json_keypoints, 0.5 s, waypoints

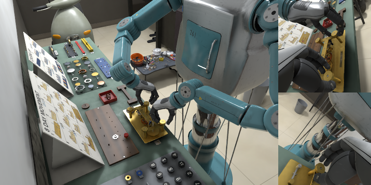R 330 -69 83, -1 1 -100, -98 19 1, 28, tips 14 25 125, 23 68 125, 6 69 125. L 329 74 82, -1 0 -100, -62 79 1, 29, tips 15 -25 124, 23 -69 125, 6 -68 125. Base. Camera 692 640 717, -34 -73 -59, -89 45 -4
{"right": {"points": [331.0, -69.4, 202.8, 354.0, -73.3, 82.6, 306.5, -64.1, 83.0], "thumb": [14.5, 25.1, 124.6], "index": [23.5, 68.1, 124.9], "middle": [5.9, 68.7, 125.1]}, "left": {"points": [329.7, 73.6, 202.4, 313.6, 92.9, 82.5, 343.7, 54.6, 82.2], "thumb": [15.3, -24.8, 124.3], "index": [23.5, -69.0, 125.2], "middle": [6.1, -68.1, 124.8]}, "base": [0.0, 0.0, 0.000]}

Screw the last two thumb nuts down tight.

{"right": {"points": [330.2, -68.2, 202.9, 346.1, -49.9, 83.0, 314.4, -86.3, 82.9], "thumb": [14.6, 24.8, 124.6], "index": [23.4, 68.2, 124.9], "middle": [5.9, 68.0, 125.1]}, "left": {"points": [330.7, 73.5, 202.9, 306.4, 69.8, 83.0, 354.7, 77.1, 82.9], "thumb": [15.2, -24.7, 124.3], "index": [24.0, -68.8, 125.2], "middle": [6.1, -68.6, 124.8]}}
